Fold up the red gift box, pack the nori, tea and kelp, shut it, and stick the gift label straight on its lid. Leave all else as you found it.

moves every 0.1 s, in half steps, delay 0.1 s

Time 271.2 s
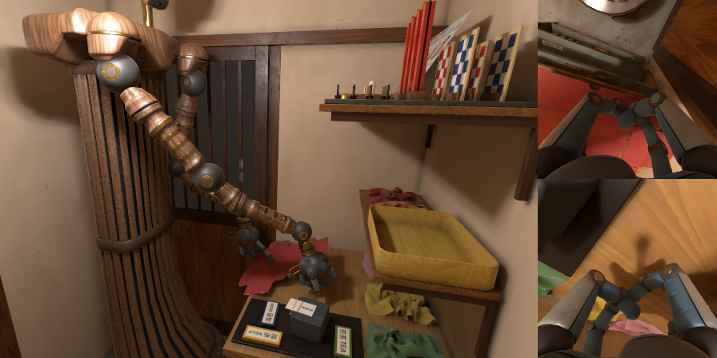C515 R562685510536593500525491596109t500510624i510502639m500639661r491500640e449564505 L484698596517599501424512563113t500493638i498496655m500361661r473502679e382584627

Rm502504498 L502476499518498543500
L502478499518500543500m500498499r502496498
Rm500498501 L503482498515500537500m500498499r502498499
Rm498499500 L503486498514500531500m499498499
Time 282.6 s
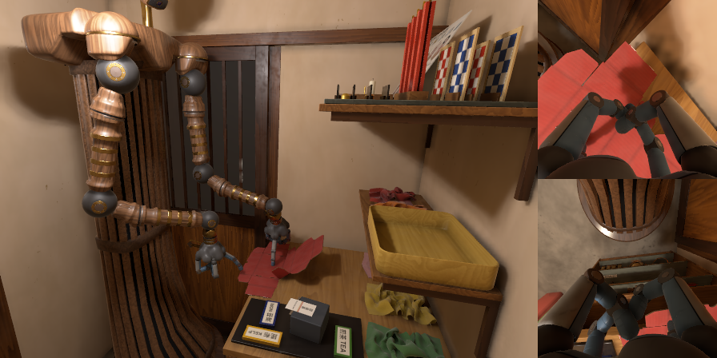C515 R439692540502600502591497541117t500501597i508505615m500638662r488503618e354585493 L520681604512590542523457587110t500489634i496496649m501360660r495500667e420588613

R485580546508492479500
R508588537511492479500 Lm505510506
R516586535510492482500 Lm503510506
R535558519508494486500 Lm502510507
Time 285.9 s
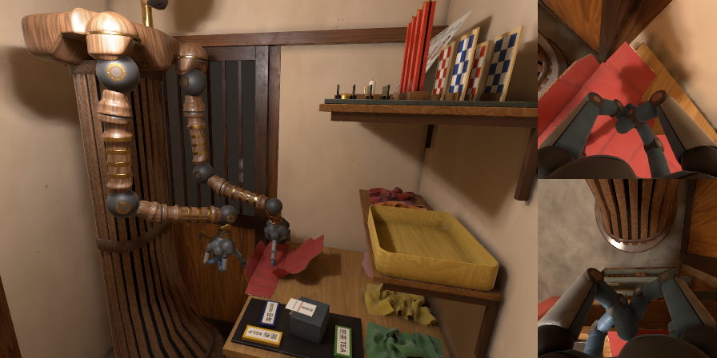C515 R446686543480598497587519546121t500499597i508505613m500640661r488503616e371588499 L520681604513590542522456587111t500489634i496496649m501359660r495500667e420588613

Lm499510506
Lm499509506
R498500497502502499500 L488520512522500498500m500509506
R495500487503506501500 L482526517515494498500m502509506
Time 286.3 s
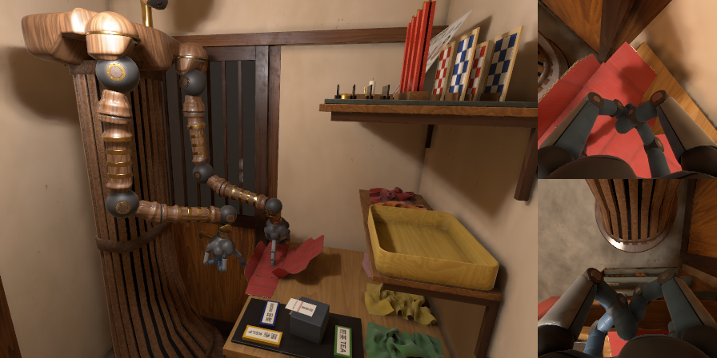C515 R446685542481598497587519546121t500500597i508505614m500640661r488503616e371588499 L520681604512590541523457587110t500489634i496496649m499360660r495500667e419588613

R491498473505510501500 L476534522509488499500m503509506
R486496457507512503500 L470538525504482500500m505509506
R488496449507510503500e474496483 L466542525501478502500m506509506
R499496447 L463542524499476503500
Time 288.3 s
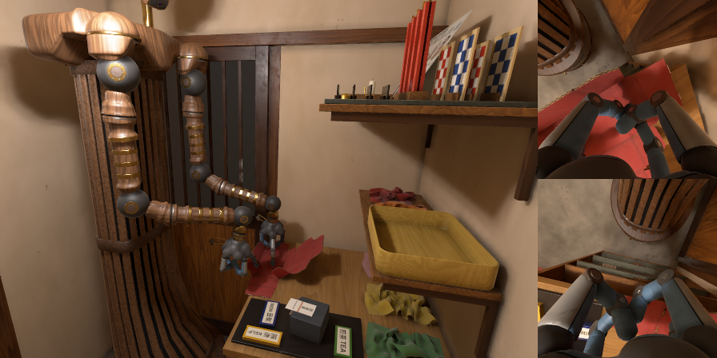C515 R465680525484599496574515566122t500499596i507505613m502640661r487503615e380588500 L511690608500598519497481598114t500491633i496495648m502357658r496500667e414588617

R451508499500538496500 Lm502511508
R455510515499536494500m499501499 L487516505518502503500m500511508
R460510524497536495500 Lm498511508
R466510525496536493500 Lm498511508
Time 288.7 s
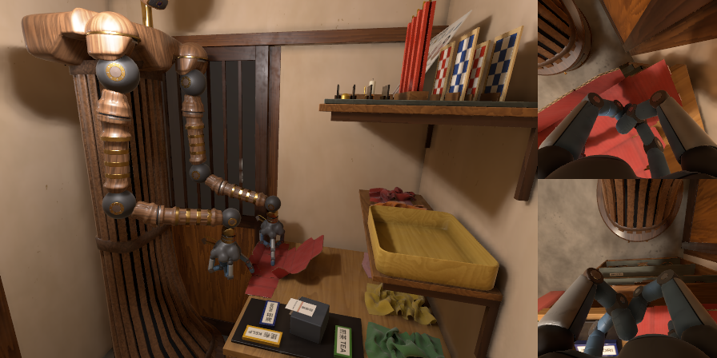C515 R455682526486599500590512542120t500499597i507505613m500638661r487503616e369587497 L511690608500598519497481598115t500492632i496495648m501357659r496500667e414588617

R470510527498536492500 Lm498511508
R470510527498536492500 Lm499511508
R474512527498536492500 L491514505m501511508
R477512528498536492500 Lm503511508
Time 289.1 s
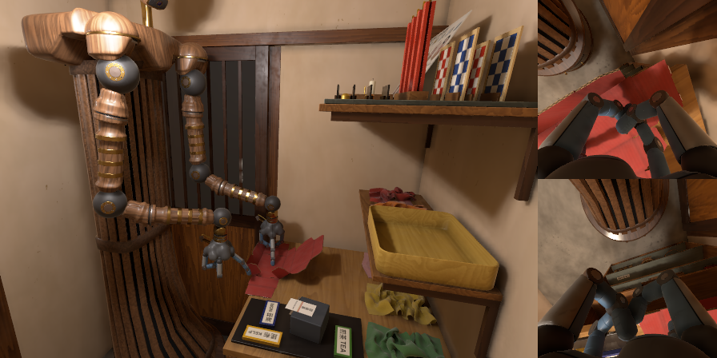C515 R448684531492600500599508515121t500498596i507505612m500639661r487503615e361586496 L510690608500598519498481598114t500491633i496495648m498357658r496500667e414588617

R477518528498534489500 Lm505511508
R471538522499530482500 Lm506511508
R467558515497526476500e457490486 Lm506511508
R464570510497524472500
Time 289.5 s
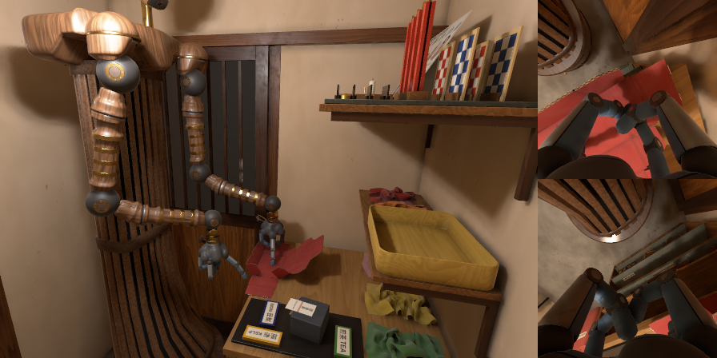C515 R444691537502600499599498490121t500499597i507505612m500639661r487503615e355585496 L511690608500598519497481598115t500492632i496495648m501357659r496500667e414588617

R469576507496520470500 Lm504511508
R487584501496516470500 Lm502511508
R510586497497512472500 Lm501511508
R526580494496508474500 Lm500511508
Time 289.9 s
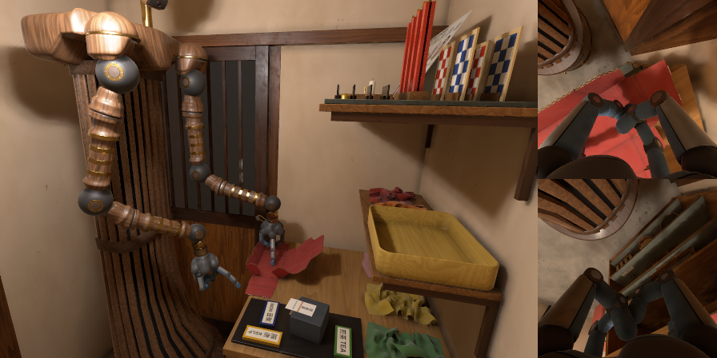C515 R440706538520598495595479477121t500498596i507505612m500639661r487503615e350584495 L511690608500598519496481598115t500491632i496495648m501357658r496500667e415588617

R537564492496506481500 Lm499511508
R544536488
R544508488
R539492488499498498500
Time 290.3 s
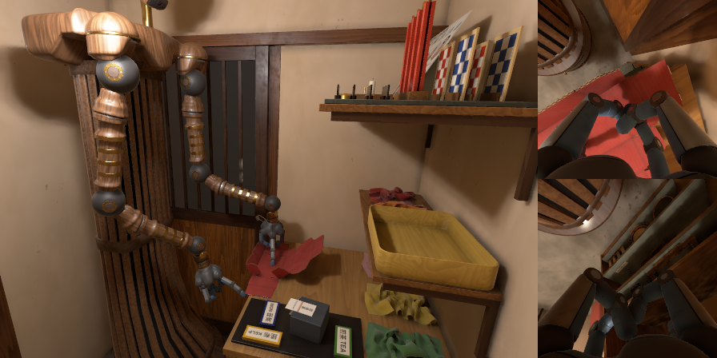C515 R449720535532594491590466473121t500498597i507505612m500639661r487503615e358586499 L511690608500598519497481598115t500492632i496495648m499357658r496500667e414588617

R531478489499496498500 Lm501511508
R513458490501494502500 Lm502511508
R500454493501494502500 Lm503511508
R499472498m500503498 Lm504511508
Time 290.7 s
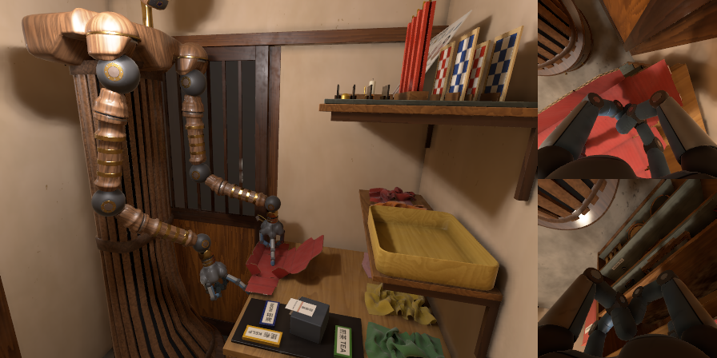C515 R454713533532594492591467476121t500498596i507505612m500638661r487503615e358586499 L511690608500598519498481598114t500491632i496495648m499357659r496500667e414588617

Rm499504498 Lm505511508
R503498501500500500500m499504498
Rm499504497
R502500499m500503498
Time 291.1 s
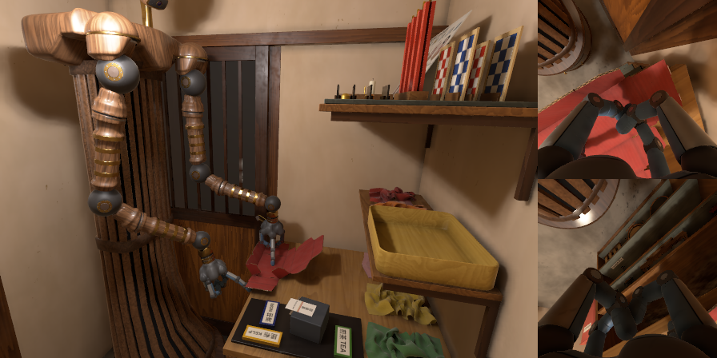C515 R454711533532594492591467477122t500498597i507505612m500639662r487503615e356586498 L511690608500598519497481598115t500492632i496495648m501357659r496500667e415588617

R500488500501498502500m500501499 Lm502511508
R499458503501492506500m500499500 Lm501511508
R498434508503486512500m501500499 Lm500511508
R498422513503480517500m502500499 Lm500511508
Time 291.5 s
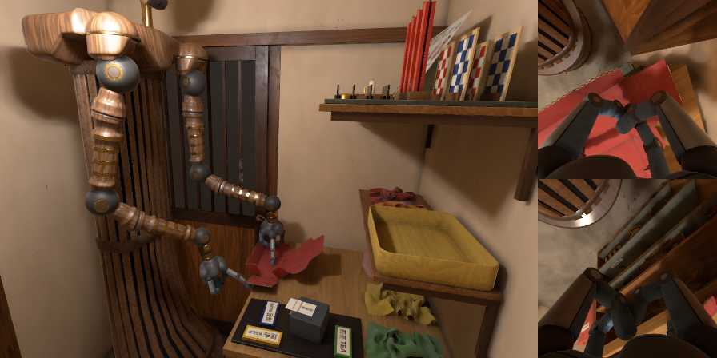C515 R453705534530595494593470480120t500497596i507505612m499637663r487503615e354585497 L511690608500598519497481598114t500491632i496495648m501357659r496500667e415588617

R503420517502478520500m503501499e505500485 Lm499511508
R506424522502476522500m503503498 Lm500511508
R513428522500474523500m501506496 Lm501511508
R522430517499474522500m500507495 Lm503511508
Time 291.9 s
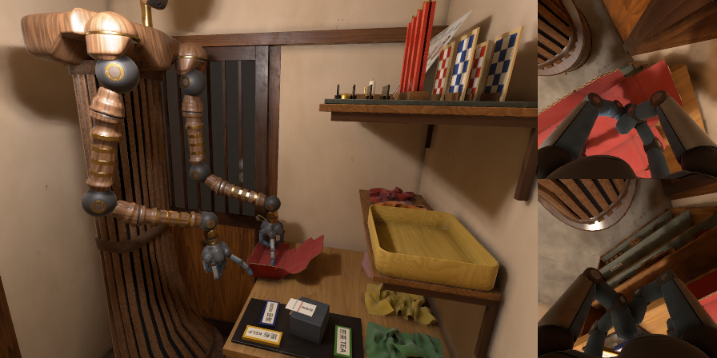C515 R453689538516599500599484496118t500498597i507505612m502635664r487503615e353585494 L510690608500598519497481598115t500492632i495495648m499357659r496500667e415588617

R525444518499476517500m498507495 Lm504511508
R524476521498480513500m497505496 Lm505511508
R521502523497484511500m497504497
R518508522498488508500m499502499
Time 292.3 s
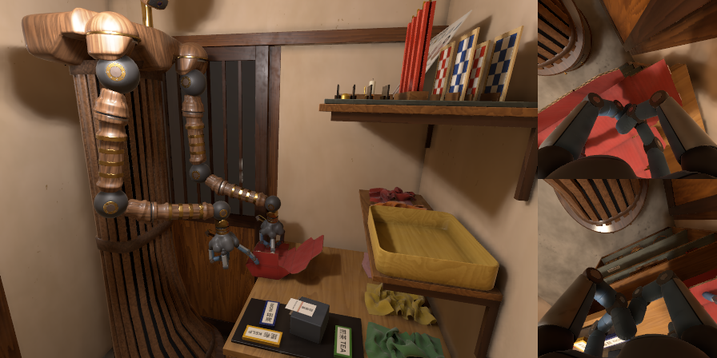C515 R458680542505600501599495512124t500497596i507505612m498641660r487503614e362587496 L511690608500598519497481598114t500491632i496495648m501357659r496500667e414588617

R512506521500492507500m503500500
R506506515m507498501 Lm502511508
R494504501501500502500m508497502 Lm501511508
R474502483500508500500m508496502 Lm500511508
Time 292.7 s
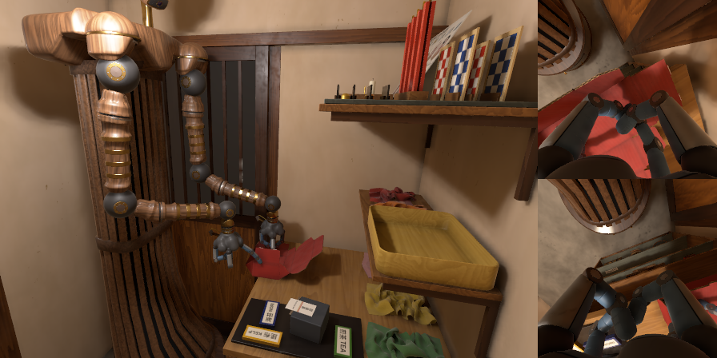C515 R461681545502600501599498516125t500497597i507505612m499642659r487503615e369587499 L511690608500598519497481598115t500492632i495495648m501357659r496500667e415588617

R449498472501512497500m506496502 Lm499511508
R423492476499514498500m501496502
R411482488498510501500m495497502 Lm499511508
R418464502499502505500m492501500 Lm500511508
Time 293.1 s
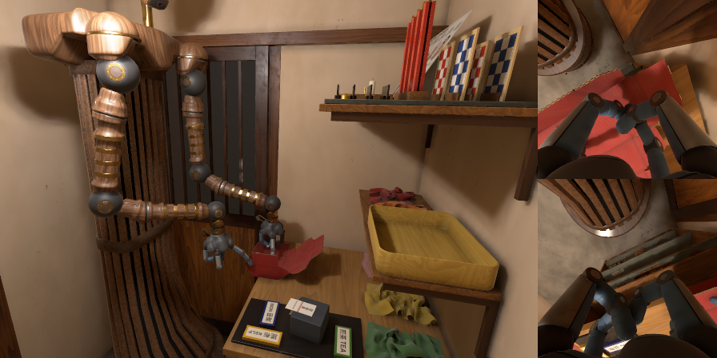C515 R448680540504600501600496507121t500497596i507505611m505637662r487503614e358586495 L511690608500598519497481598114t500491632i495495648m499357659r496500667e414588617

R445454509497494511500m494502499 Lm502511508
R496454509495484519500m498503498 Lm504511508
R536458506494476525500m501502499 Lm506511508
R557460506495472526500 Lm507511508
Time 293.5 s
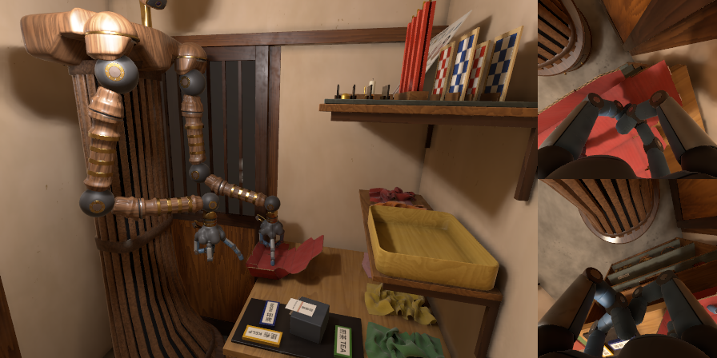C515 R441671542495600498599505514123t500497596i507505612m499639661r487503614e352584493 L510690608500598519497481598115t500492632i495495648m499357659r496500667e415588617

R560460504494472529500 Lm508511508
R561462501493472527500 Lm506511508
R561468496494470522500 Lm504511508
R557482487493466516500 Lm501511508
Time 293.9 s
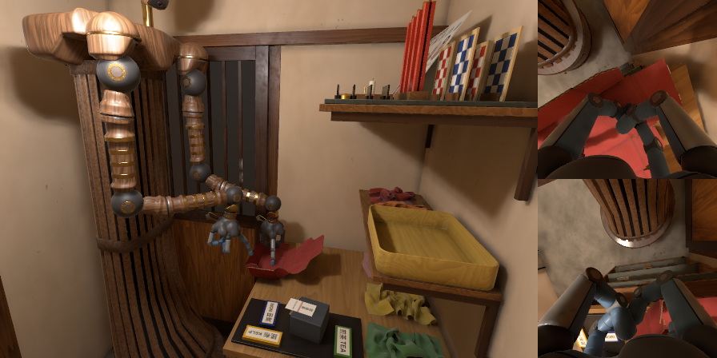C515 R453663542477597491591524534124t500497596i507505611m500641660r487503614e374588500 L511690608500598519497481598115t500491632i495495648m503357658r496500667e415588617

R557496478492464510500 Lm498511508
R558502472494464506500 Lm496511508
R561502473494464506500 Lm495511508
R563502477494464506500
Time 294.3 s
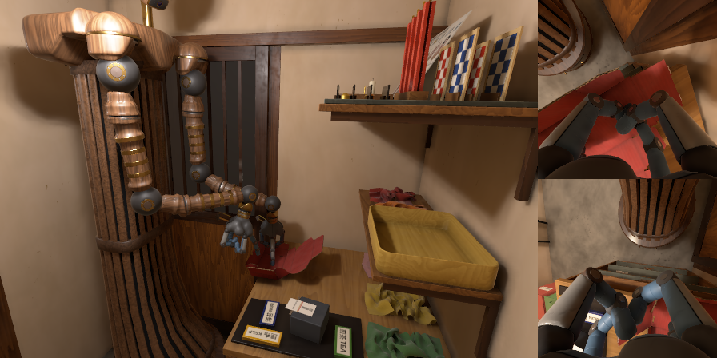C515 R466662537474594480576533556124t500497596i507505611m500641660r487503614e390587506 L511690608500598519497481598115t500492632i495495648m499357658r496500667e414588617

R565502480493464504500 Lm499511508
R566502482493464504500 Lm502511508
R565508484493464504500 Lm505511508
R562520486496466505500 Lm507511508
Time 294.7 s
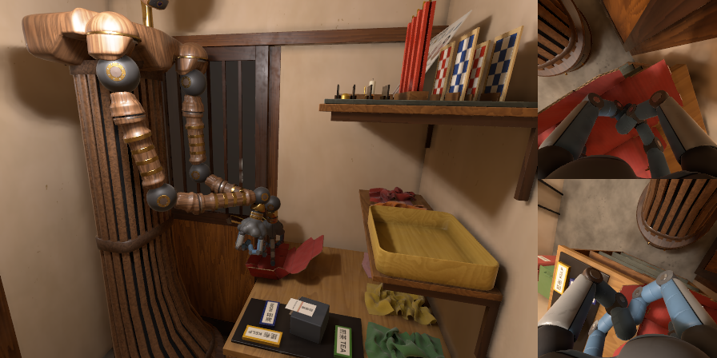C515 R481662532476592469556539573124t500497596i507505611m500641660r487503614e403585510 L510690608500598519498481598115t500491632i495495648m498357658r496500667e414588617

R548540490497474502500 L491514505m508511508
R525562495497486499500 Lm508511508
R504574500 Lm506511508
R496564500 Lm503511508
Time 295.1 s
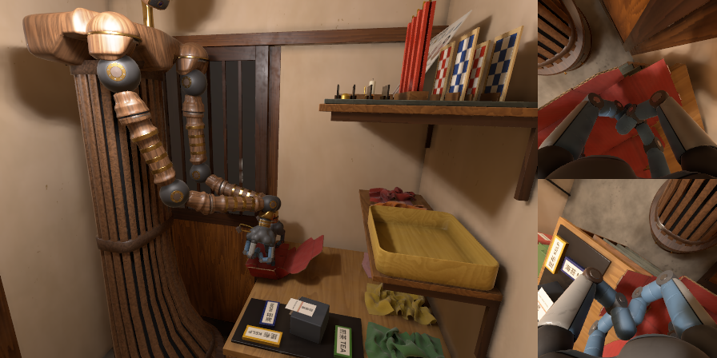C515 R490673530479590462543543579124t500497596i507505611m500641660r487503614e413582513 L511690608500598519497481598115t500492632i495495648m502357658r496500667e414588617

R496548500 Lm500511508
R497536499 Lm498511508
R497524499m500499501 Lm496511508
R493520497m500499500 Lm496511508
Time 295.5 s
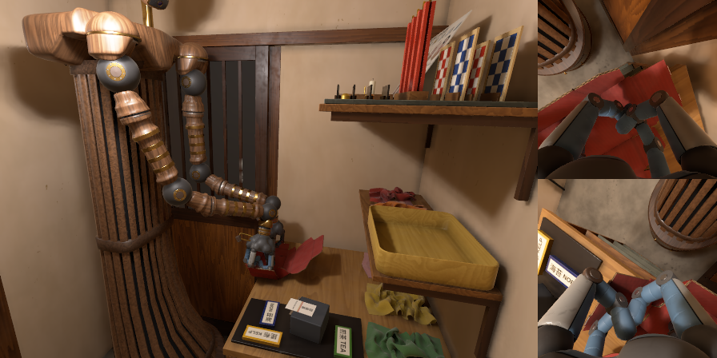C515 R490682531481592465544540581123t500497596i507505611m500640661r487503614e416581514 L511690608500598519497481598115t500491632i495495648m500357658r496500667e414588617

Rm500498501
R495512499 Lm500511508
Lm503511508
Rm499500500 L493510504m506511508
